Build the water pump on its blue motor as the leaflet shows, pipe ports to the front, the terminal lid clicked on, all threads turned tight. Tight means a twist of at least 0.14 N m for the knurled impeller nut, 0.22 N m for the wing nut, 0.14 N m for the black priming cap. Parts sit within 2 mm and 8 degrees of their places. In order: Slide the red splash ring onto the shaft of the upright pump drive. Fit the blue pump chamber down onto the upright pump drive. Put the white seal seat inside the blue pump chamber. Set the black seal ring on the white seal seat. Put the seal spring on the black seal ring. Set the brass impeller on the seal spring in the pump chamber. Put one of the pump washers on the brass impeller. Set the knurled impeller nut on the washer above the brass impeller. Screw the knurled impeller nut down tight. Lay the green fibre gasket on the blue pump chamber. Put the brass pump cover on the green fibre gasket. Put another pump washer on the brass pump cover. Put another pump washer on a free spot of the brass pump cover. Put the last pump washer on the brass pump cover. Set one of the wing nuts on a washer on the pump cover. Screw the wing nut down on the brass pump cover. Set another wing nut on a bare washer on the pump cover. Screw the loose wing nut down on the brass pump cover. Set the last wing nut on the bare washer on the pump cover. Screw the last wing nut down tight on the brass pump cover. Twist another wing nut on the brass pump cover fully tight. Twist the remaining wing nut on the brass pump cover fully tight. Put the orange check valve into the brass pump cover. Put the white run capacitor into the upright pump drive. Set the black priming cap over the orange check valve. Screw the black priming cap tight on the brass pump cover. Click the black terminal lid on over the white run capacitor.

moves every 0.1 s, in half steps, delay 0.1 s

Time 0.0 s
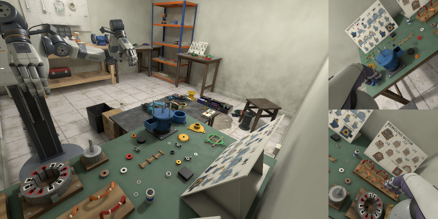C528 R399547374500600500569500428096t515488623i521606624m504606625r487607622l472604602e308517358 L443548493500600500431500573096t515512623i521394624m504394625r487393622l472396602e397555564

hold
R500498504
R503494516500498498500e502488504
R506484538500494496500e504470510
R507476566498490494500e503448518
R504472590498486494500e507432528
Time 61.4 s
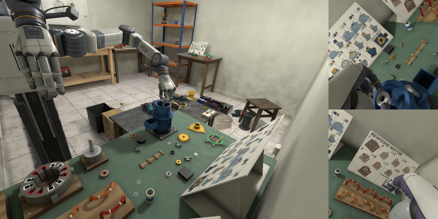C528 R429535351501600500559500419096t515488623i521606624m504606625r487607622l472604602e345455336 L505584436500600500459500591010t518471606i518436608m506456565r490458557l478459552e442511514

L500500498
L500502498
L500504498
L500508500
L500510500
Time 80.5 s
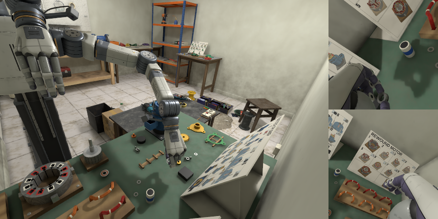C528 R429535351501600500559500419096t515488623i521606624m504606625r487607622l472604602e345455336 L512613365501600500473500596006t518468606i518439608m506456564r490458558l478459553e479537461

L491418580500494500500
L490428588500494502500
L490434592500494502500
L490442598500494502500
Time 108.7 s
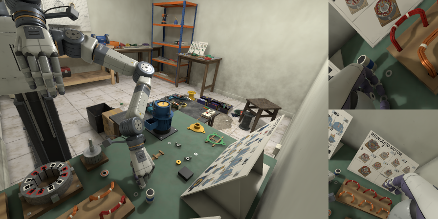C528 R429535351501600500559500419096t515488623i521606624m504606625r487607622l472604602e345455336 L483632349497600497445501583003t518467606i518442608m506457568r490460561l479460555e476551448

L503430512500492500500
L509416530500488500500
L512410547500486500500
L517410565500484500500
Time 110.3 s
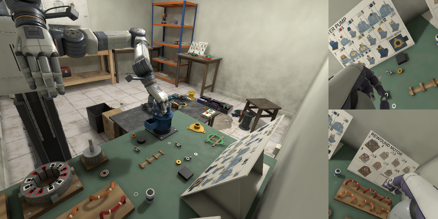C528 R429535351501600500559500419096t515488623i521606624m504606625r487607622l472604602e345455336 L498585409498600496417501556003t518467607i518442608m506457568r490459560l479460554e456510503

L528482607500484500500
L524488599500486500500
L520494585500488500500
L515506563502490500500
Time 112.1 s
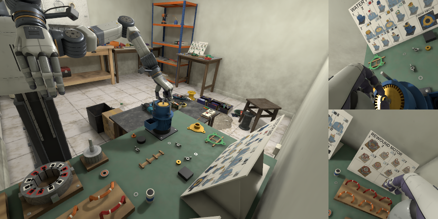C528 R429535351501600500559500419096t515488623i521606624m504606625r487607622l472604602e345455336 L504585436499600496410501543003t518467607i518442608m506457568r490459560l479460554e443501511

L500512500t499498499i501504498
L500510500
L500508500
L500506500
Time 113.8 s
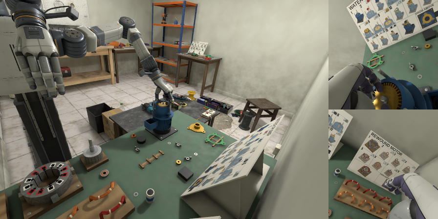C528 R429535351501600500559500419096t515488623i521606624m504606625r487607622l472604602e345455336 L505588436499600496410501543012t517472607i518434608m506457573r490460564l479461558e443501511

L500472500m500500501l500500501e488496507
L500458500
L500452500
L498458500
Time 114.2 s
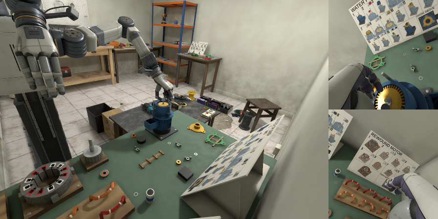C528 R429535351501600500559500419096t515488623i521606624m504606625r487607622l472604602e345455336 L505582436499600496410501543012t517472607i518434607m506457574r490460566l478461560e441500512

L498472498
hold
hold
L502500500
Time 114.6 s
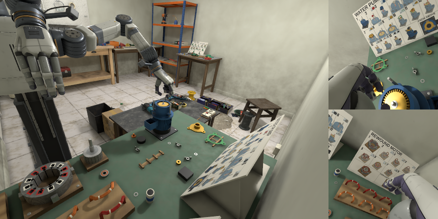C528 R429535351501600500559500419096t515488623i521606624m504606625r487607622l472604602e345455336 L504577436499600496410501543012t517472607i518434607m506457574r490460566l478461560e440498512

hold
hold
Lt501502504i499496506m500500504
Lt501513513i500484515m499495522
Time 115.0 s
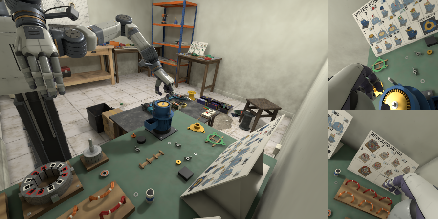C528 R429535351501600500559500419096t515488623i521606624m504606625r487607622l472604602e345455336 L504577436499600496410501543013t517473608i518433609m506457575r490460566l478461560e440498512

Lt501525517i502470517m498471544
Lt500534512i505467510m500448544
Lt498527504i506478502m501445527
Lt497515499m502466507
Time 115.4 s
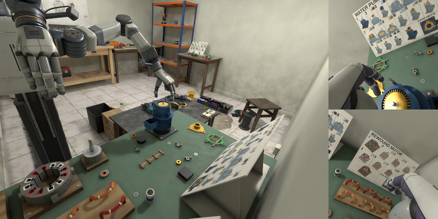C528 R429535351501600500559500419096t515488623i521606624m504606625r487607622l472604602e345455336 L505577436499600496410501543088t518506625i521397625m505411625r490460566l478461560e440498512

Lt497506498i502498499m501483500
hold
L500498498t499495501i501505500m500507500
L505492486500508500500t500484501i501510500m500512500
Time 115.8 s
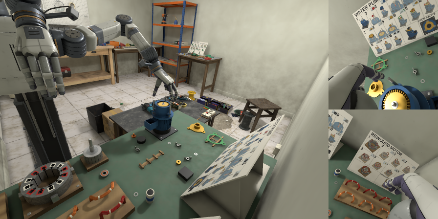C528 R429535351501600500559500419096t515488623i521606624m504606625r487607622l472604602e345455336 L505577436499600496410501543096t515511623i523400626m506396625r490460566l478461560e440498512

L511486470500518500500t500484501m500512500
L520492447500528500500t500488500m500512500
L527504427500536500500t500488500i500507499m500512500
L532518411500544500500t500486500i500510500m500512500
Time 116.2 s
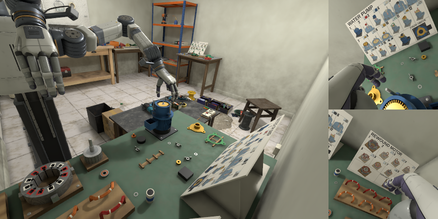C528 R429535351501600500559499419096t515488623i521606624m504606625r487607622l472604602e345455336 L508576427499600497418501558067t515493624i524410626m506413625r490460566l478461560e446501508

L536528405500550500500t500487500i500511500m500512500
L534536401502552498500t500490500i500511500m500512500
L534542401502552498500t500498500i500512500m500505500
L534546401500552498500t500498500i500505500m500504500
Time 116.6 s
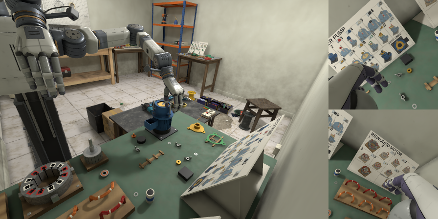C528 R429535351501600500559499419096t515488623i521606624m504606625r487607622l472604602e345455336 L514582408498600498442500582039t515480624i524424626m506427625r490460566l478461560e462513497

L534552405500552498500t500497500i500505500m500502500
L532558411500552498500t501497499i500501499m500503499r500500499l501500499
L530566413500552498500t500498500i500502500m500501500r500499500l501500500
L529572421500552498500t500497500i500503500m500502500r500500499l500500499
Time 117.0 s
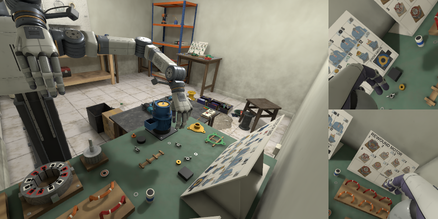C528 R429535351501600500559499419096t515488623i521606624m504606625r487607622l472604602e345455336 L521593390497600499474500597033t515477624i524429625m506429625r490460565l479461559e473528480

L527578427500552496500t500501500i500499500m500499500r500500501l500500501
L523584439500550496500t500501500i499500500m501500500e522566395
L518588449500548496500t500501500i500499500m500499500e514560393
L513582465500542498500
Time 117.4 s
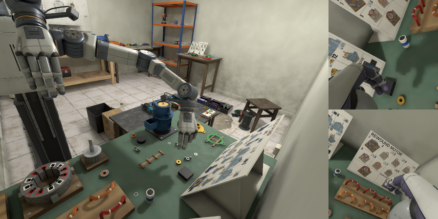C528 R429535351501600500559500419096t515488623i521606624m504606625r487607622l472604602e345455336 L525609377499600500508500600034t515478624i523429625m507429625r490460566l479461560e478541459

L507572478500536498500
L504558492500524498500
L500544498500516498500
L500526502500508498500
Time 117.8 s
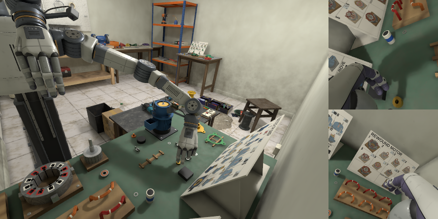C528 R429535351501600500559500419096t515488623i521606624m504606625r487607622l472604602e345455336 L526622374499600500527500596033t515477624i524429625m506429625r490460566l479461560e477549445

hold
hold
hold
L494514502
L486526503
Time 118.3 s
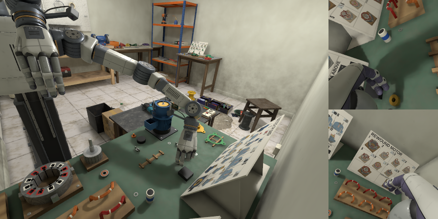C528 R429535351501600500559500419096t515488623i521606624m504606625r487607622l472604602e345455336 L526623374500600500528500596033t515477624i524429625m506429625r490460566l479461560e477550445

L488528503
L494520504
hold
hold
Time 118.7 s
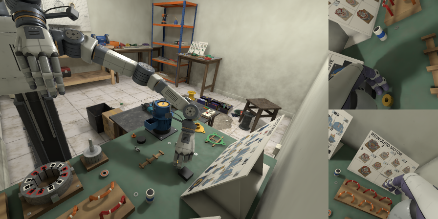C528 R429535351501600500559500419096t515488623i521606624m504606625r487607622l472604602e345455336 L524628375500600500528500596033t515477624i524429625m506429625r490460566l479461560e476552445

L500502500
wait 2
Lt500495500i500505500m500504500
hold
Li500506500m500505500
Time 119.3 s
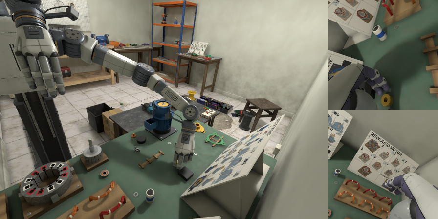C528 R429535351501600500559500419096t515488623i521606624m504606625r487607622l472604602e345455336 L524628375500600500528500596028t515474624i524431626m506432625r490460566l479461560e476552445

Lt500496500i500506500m500505500
Lt500496500i500506500
Lt500496500i500507499m500505500
Lt500496500i499508499m500505500
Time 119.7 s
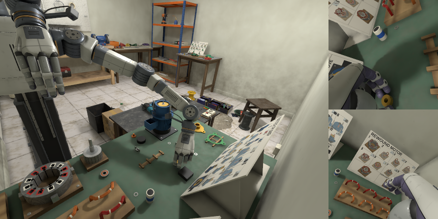C528 R429535351501600500559500419096t515488623i521606624m504606625r487607622l472604602e345455336 L524628374500600500528500596018t515470624i524436626m506437625r490460566l479461560e476552445

Lt500496500i499507499m500505500
Lt500501500i500503500m500499500
Lt500496499i500501499m500502499r500500499l500500499
Lt501492498i499503499m500504498r500500497l501500497
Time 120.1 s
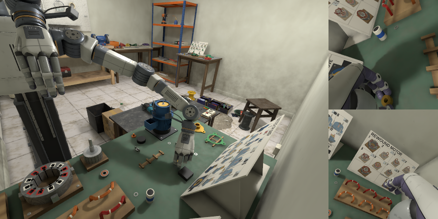C528 R429535351501600500559500419096t515488623i521606624m504606625r487607622l472604602e345455336 L524628375500600500528500596015t515469624i524441626m506438625r490460566l479461560e476552445

Lt501491497
Lt501491498i499504499r500500497l501499497
Lm500505499r500500497l501499497
Lm500505498
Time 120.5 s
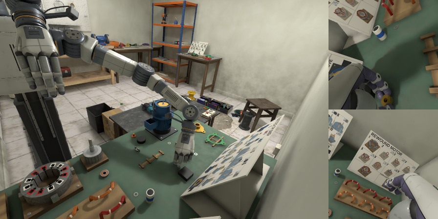C528 R429535351501600500559500419096t515488623i521606624m504606625r487607622l472604602e345455336 L524628375500600500528500596013t515468624i524441625m506439625r490460562l479460556e476552445

Lr500500497l500500498
Lr500500497l500500498
L500498500
L500482500500494500500t500492498r500499497l500499498
L500460500500486500500t500493498m500504499
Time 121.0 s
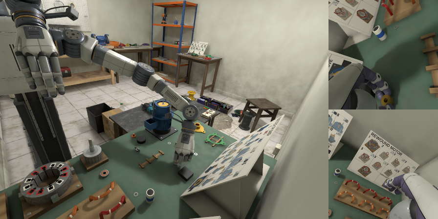C528 R429535351501600500559500419096t515488623i521606624m504606625r487607622l472604602e345455336 L524627375500600500528500596013t515468624i524441625m506439625r490460559l479460553e476551446

L496436506500468500500t500494498i500503499m500503499r500499499
L489420514500450500500r500498500
L481412525500438500500
L473412533498434500500t500493498m500504498
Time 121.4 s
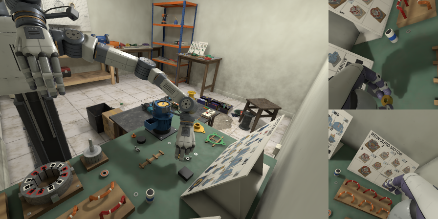C528 R429535351501600500559500419096t515488623i521606624m504606625r487607622l472604602e345455336 L523615376500600501504499600014t515469624i524441625m507439626r490458557l479459552e477542462

L466418543498434500500t500492498i499503499
L464424549498434502500t501491498m499505498r499500499l500499500
L462430554498432502500l500499499
L463436561500432502500
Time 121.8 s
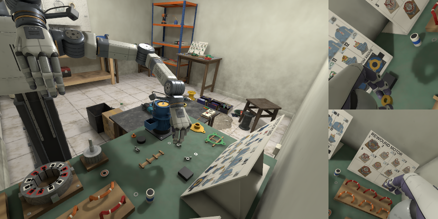C528 R429535351501600500559500419096t515488623i521606624m504606625r487607622l472604602e345455336 L517599385500600500460500592013t515468624i524441625m506439625r490458557l478459552e473527481

L465440569500432502500i499504499m500505498r500499499
L467442575500432502500
L469450579500432502500
L471454583500430500500
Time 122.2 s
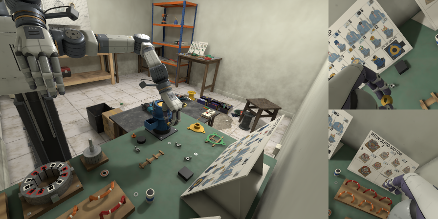C528 R429535351501600500559500419096t515488623i521606624m504606625r487607622l472604602e345455336 L510587399500600499424500565013t515468624i524441625m506439625r490457556l478458551e465517493

L474460587500430500500e460466544
L478462589500430502500
L484468593500430502500
L488476594502432502500
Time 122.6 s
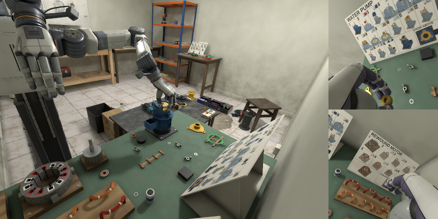C528 R429535351501600500559500419096t515488623i521606624m504606625r487607622l472604602e345455336 L505579416500600499403501523013t515468624i524441625m506439625r490457556l478458551e457510501

L494486588502438502500
L499494580502444502500
L502510558500458502500
L503520534500472502500
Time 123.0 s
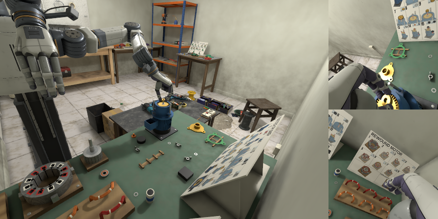C528 R429535351501600500559500419096t515488623i521606624m504606625r487607622l472604602e345455336 L504577432501600499401500484013t515468624i524441625m506439625r490457556l478458551e452506505

L503520516t500494499i500502499m500503499
L502510504502496500500r500501501l501500501
hold
Lt500494498r500501502l501501501
